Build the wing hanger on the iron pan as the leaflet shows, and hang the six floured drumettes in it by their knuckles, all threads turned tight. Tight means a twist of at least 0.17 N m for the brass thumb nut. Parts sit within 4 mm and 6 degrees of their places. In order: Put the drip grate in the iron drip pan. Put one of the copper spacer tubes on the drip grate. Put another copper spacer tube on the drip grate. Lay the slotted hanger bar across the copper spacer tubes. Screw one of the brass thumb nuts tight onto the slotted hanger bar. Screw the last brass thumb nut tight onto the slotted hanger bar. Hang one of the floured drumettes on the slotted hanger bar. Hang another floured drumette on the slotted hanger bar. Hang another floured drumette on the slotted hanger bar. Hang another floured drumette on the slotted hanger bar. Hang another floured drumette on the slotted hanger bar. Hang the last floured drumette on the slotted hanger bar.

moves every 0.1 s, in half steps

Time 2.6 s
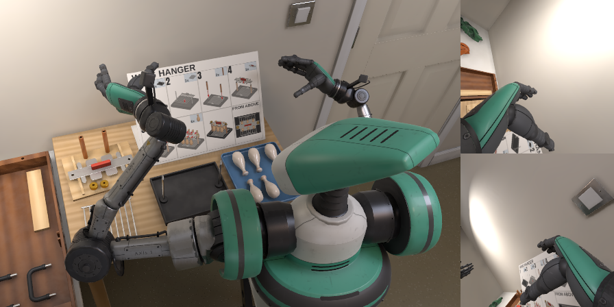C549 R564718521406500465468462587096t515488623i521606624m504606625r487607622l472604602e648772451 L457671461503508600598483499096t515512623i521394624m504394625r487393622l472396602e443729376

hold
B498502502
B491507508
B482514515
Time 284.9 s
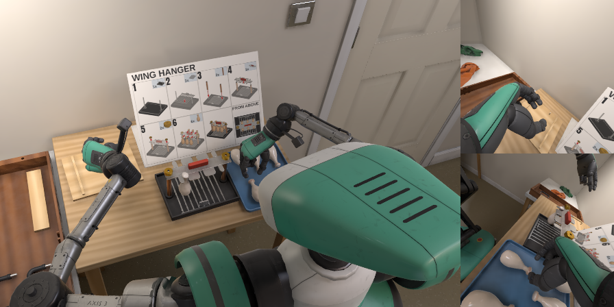C549 R541775474505599487406500466016t515525624i515569625m506543574r490540566l479539560e619718435 L438738461513565575599499484029t515476624i524431625m506431625r490460566l478460560e433708339

hold
hold
hold
R500514500
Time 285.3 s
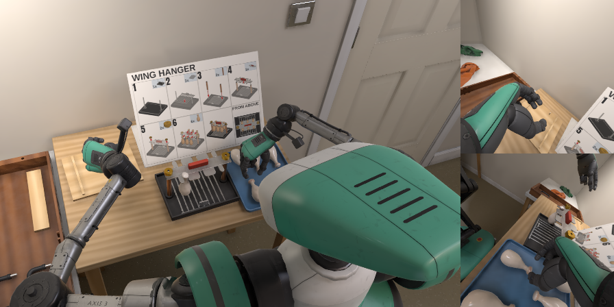C549 R541775474505599487406500466016t515525624i515569625m507543574r490540566l479539560e619718435 L438738460513564575599499484029t515476624i524431625m506431625r490460566l478460560e433708339

R500530500500502500500
R501540498
R500538500
R500530500
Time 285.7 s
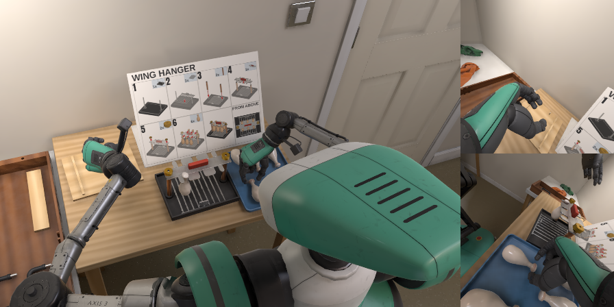C549 R541783474505599487406500467016t515525624i515569625m507543574r490540566l479539560e617720434 L438738460513565575599499484029t515476624i524431625m506431625r490460566l478460560e433708339

R500520500
hold
R501504498
hold
R500500500t500505500i500496500
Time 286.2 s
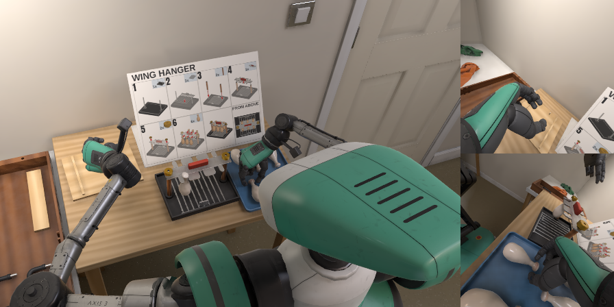C549 R541785474505599487406500467016t515525624i515569625m507543574r490540566l479539560e617721433 L438738460513564575599499484029t515476624i524431625m506431625r490460566l478460560e433708339

hold
Ri500496500
Rt500504500i500496500
Rt500504500i500496500
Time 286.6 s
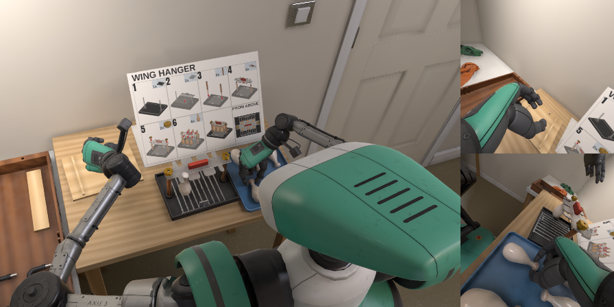C549 R541785475505599487406500467008t515530624i516564625m507543574r490540566l479539560e617721433 L438738461513565575599499484029t515476624i524431625m506431625r490460566l478460560e433708339

Ri500496500
Rt500502499i500498499
Rt500505498i500495498m500500498r500500497l500500498
Rm500500497
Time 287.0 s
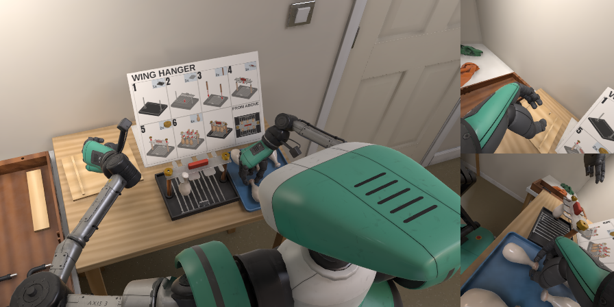C549 R541785475505599487406500467006t515532624i515563625m507544573r490540565l478539559e617721433 L438738460513565575599499484029t515476624i524431625m506431625r490460566l478460560e433708339

Rt501506499i501494499m500500497r500500497l501500497
Rm500500497r500500497
Rm500500497r500500497l501501498
Rm500500497l500500498
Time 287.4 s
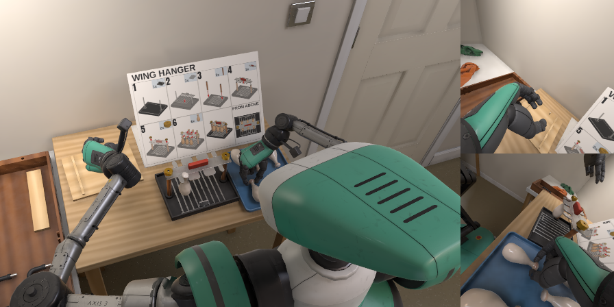C549 R541785475505599487406500467006t515532624i516562625m507544569r490540561l479540556e617721433 L438738460513564575599499484029t515476624i524431625m506431625r490460566l478460560e433708339

hold
Rm500500498r500501498l500501498
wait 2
R500476500
R500454500
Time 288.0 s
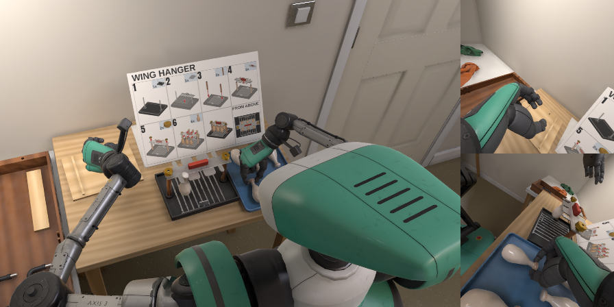C549 R541782475505599487406500467006t515532624i516562625m507544567r490541559l479541554e617721433 L438738461513565575599499484029t515476624i524431625m506431625r490460566l478460560e433708339

R498436499502500501500e520474509
R494430494502500501500
R475420480508500502500t500505499i500495499r500501500
R455414462515498506500
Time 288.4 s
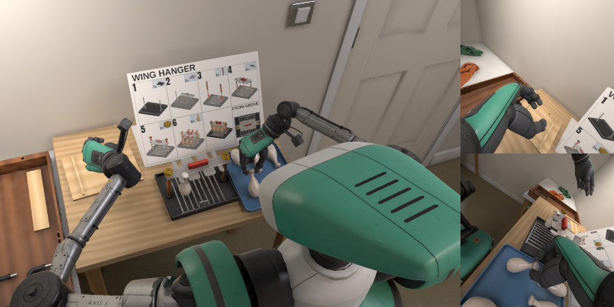C549 R538768472504600491406500467006t515532624i515562626m507544567r490541559l479541554e621716435 L438738461513565575599499484029t515476624i524431625m506431625r490460566l478460560e433708339

R439412449519498508500
R430416444520498509500
R420434437523498508500
R414458431523498508500e479490509
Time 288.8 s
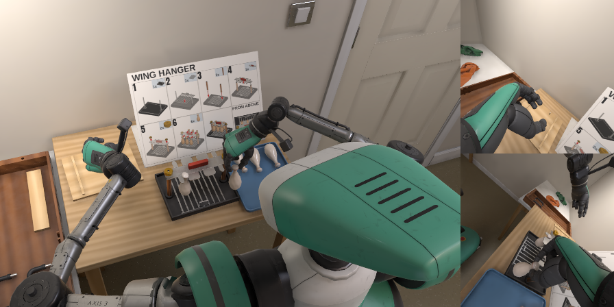C549 R523753461498600507406501466006t515532625i515562626m507544567r490542559l479541554e622713436 L438738460513564575599499484029t515476624i524431625m506431625r490460566l478460560e433708339

R410488431520498509500e466500509
R413510442519498508500
R434524476512498507500
R459522512
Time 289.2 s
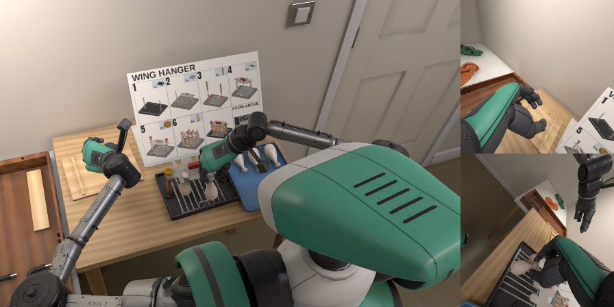C549 R508755453494598518406500465006t515532625i515562626m507544567r490542559l479541554e614714437 L438738460513564575599499484029t515476624i524431625m506431625r490460566l478460560e433708339

R483516523502500501500
hold
hold
hold
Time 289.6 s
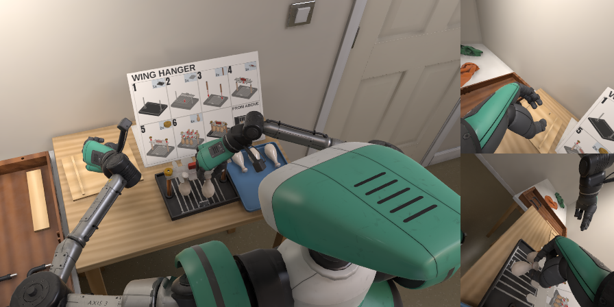C549 R507756455494598518406500465006t515532625i515562626m507544567r490542559l479541554e611715437 L438738461513565575599499484029t515476624i524431625m506431625r490460566l478460560e433708339

hold
hold
hold
R490502506
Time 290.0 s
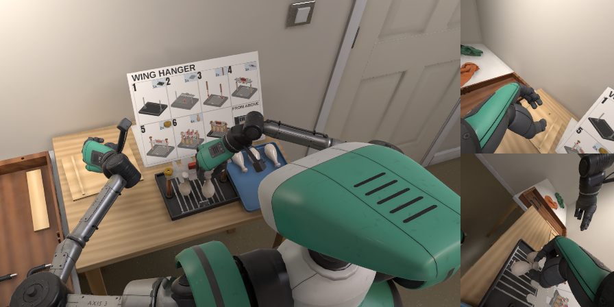C549 R507756456494598518406500465006t515532625i515562626m507544567r490542559l479541554e611715437 L438738461513565575599499484029t515476624i524431625m506431625r490460566l478460560e433708339

R479506514
R474504522t500505498
R480502528i501494498
R488502527
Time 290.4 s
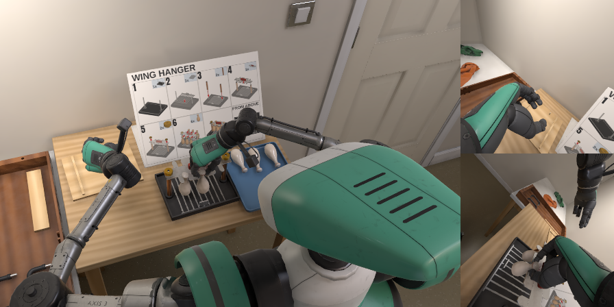C549 R502757460494598518407500465006t515532624i515562625m507544567r490542559l479541554e606714437 L438738460513565575599499484029t515476624i524431625m506431625r490460566l478460560e433708339

R492506519t500504499i501496499
R497504510t500502500i500499500
Rt500501500i499502500
Rt500499500i499502500
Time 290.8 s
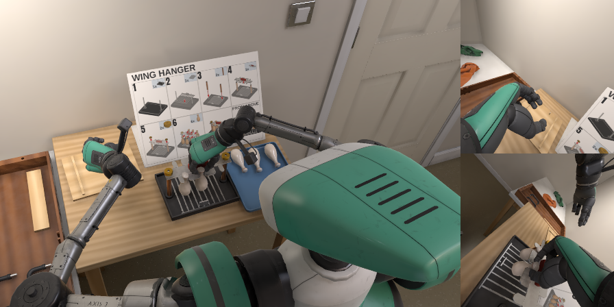C549 R501757462493598518407500464007t515531624i515563625m507544567r490542559l479541554e604714437 L438738460513564575599499484029t515476624i524431625m506431625r490460566l478460560e433708339

R499504502t500498500i499503500
Rt500497500i500503500
Rt500495500i500506500m500500501r500500501l500500501
Rt500494500m500500502r500498503
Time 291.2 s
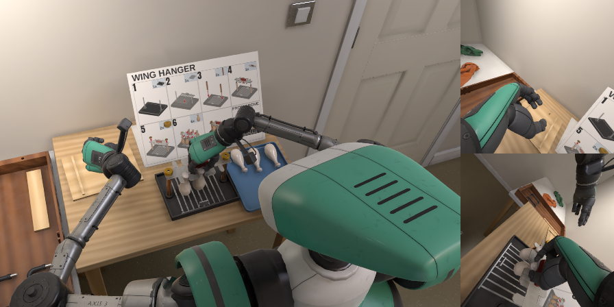C549 R501758462493598518407500465012t515528624i515566625m507544567r490542560l478541554e604714437 L438738460513564575599499484029t515476624i524431625m506431625r490460566l478460560e433708339

Rt500494500i500505500m500501504r500498503l500500503
Rr500498503l500500502
Rm499501503r500500502
Rt501501500i500501500m499499504r500501504l501498503
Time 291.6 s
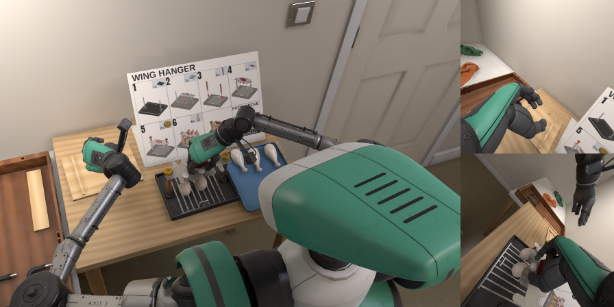C549 R501758462493598518407500464018t515524624i515569625m506545571r490540563l478541557e604714437 L438738460513564575599499484029t515476624i524431625m506431625r490460566l478460560e433708339

Rt501506499i501495499m500499502r500501501l501498502
Rm500499498r500501498l501499499
hold
Rm500500497r500500497
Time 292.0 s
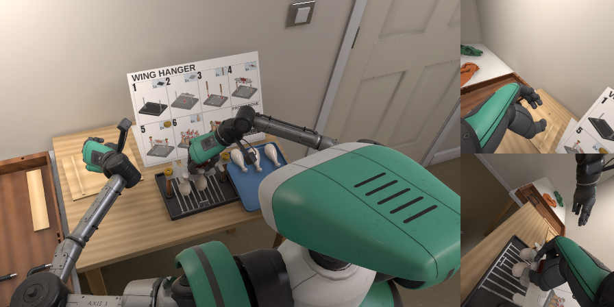C549 R501758462494598518406500465010t515529623i516565624m506543570r490541562l479539556e604714437 L438738460513564575599499484029t515476624i524431625m506431625r490460566l478460560e433708339

Rm500500497r500500497l500500498
Rm500500497
R503490499t500502500l500501498
R503468499m500501498r499501499
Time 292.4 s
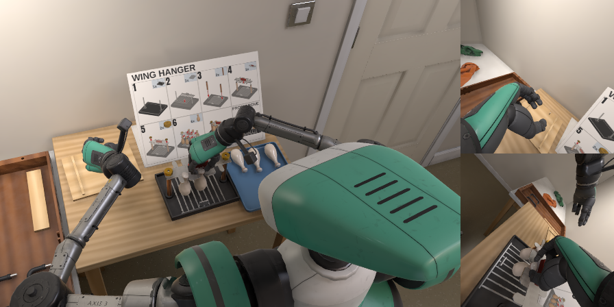C549 R502757462494598518406500465008t515530623i516564624m506543567r491541560l479540554e604714437 L438738460513565575599499484029t515476624i524431625m506431625r490460566l478460560e433708339

R521452507502500501500i499499500m500501499r499501499
R558456515504498502500t500495501i499503501m500500505r500500504l500499504
R593470525505496503500m500500505l500499504e585486498
R611484530507494504500r500500504e596488490
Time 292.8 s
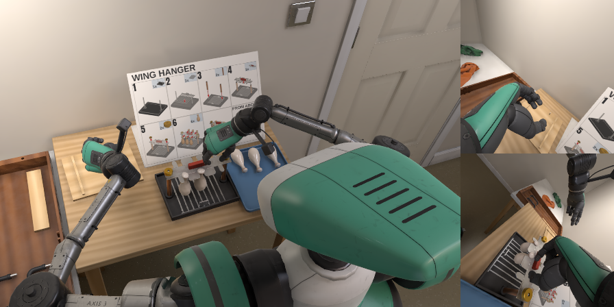C549 R514749466492597521407500463014t515527624i515567625m506544571r490541563l478539557e614712438 L438738460513564575599499484029t515476624i524431625m506431625r490460566l478460560e433708339

R614496534507494504500i500501501m500500502r500500502l500500502
R613512531505494503500m500500502r500500502
R609528529505494503500m500500502
R605542529508494502500m500500502l501500501
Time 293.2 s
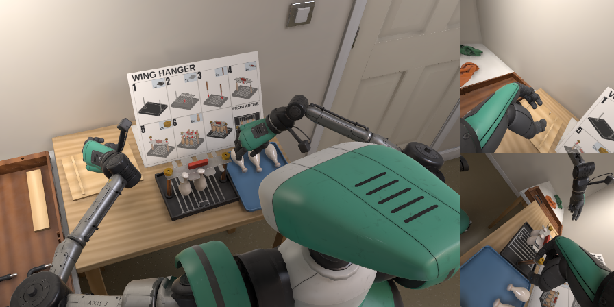C549 R536752472488596525409499459015t515526624i515568626m506544573r490541565l478539559e633711433 L438738460513564575599499484029t515476624i524431625m506431625r490460566l478460560e433708339

R600554529508494502500m500500502
R597562527506494501500
R590568526505494503500
R580572520505496503500e540502472
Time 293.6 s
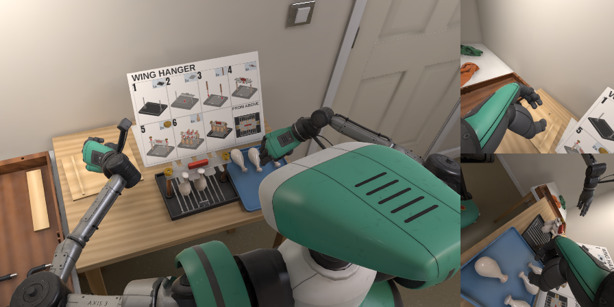C549 R555764478485595529411500455015t515526624i515568626m506544574r490541566l479539559e645712426 L438738460513564575599499484029t515476624i524431625m506431625r490460566l478460560e433708339

R559568516504498502500
R532558508503498499500
R510540503
R500520500
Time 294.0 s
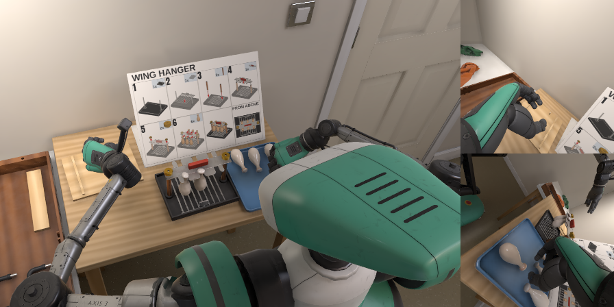C549 R561775479484594530411500454015t515526624i515568626m506544574r490541566l479539559e648714423 L438738461513565575599499484029t515476624i524431625m506431625r490460566l478460560e433708339

hold
hold
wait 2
R502514501
R502530501
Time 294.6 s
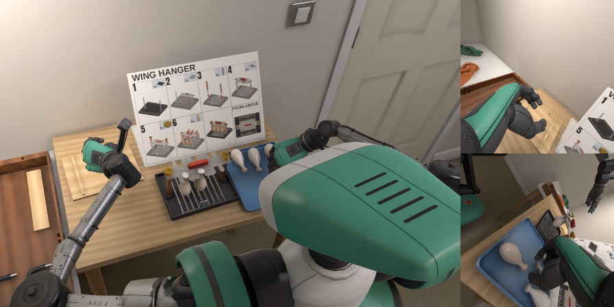C549 R561776480485594531411500454015t515526624i515568626m506544574r490541566l479539559e647715423 L438738460513564575599499484029t515476624i524431625m506431625r490460566l478460560e433708339

R503540499
R500538500
R500530500
R500522500
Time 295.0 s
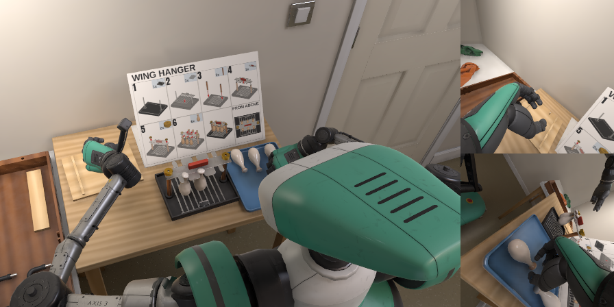C549 R561783480485594530411500454015t515526624i515568626m506544574r490541566l479539559e646718423 L438738461513565575599499484029t515476624i524431625m506431625r490460566l478460560e433708339

hold
hold
hold
Rt500504500i500494499
hold
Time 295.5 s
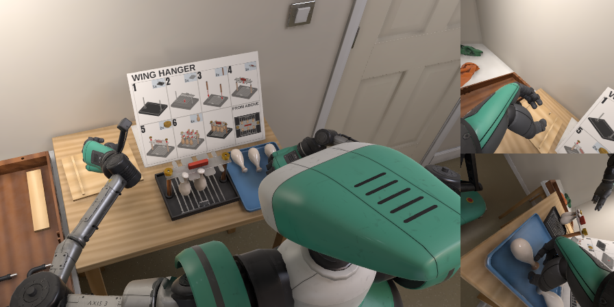C549 R561785480485594530411500454014t515526624i516567626m506544574r490541566l479539559e645718422 L438738460513564575599499484029t515476624i524431625m506431625r490460566l478460560e433708339

Ri500494500
Rt500503500i500496500
Rt499503500i500496500
Rt500501500i500498499
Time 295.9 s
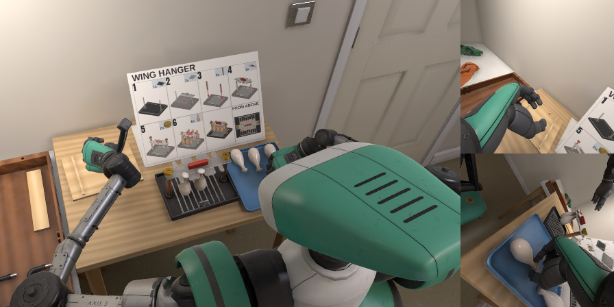C549 R561785480485594530411500454008t515530624i515562626m506544574r490541566l479539559e645718422 L438738460513564575599499484029t515476624i524431625m506431625r490460566l478460560e433708339

Rt501504499i501494498m500500498r500500498l500500498
Ri501495498m500500497r500500497
Rt501506499i501494499m500500497l500500497
Rt500506499m500500497r500500497
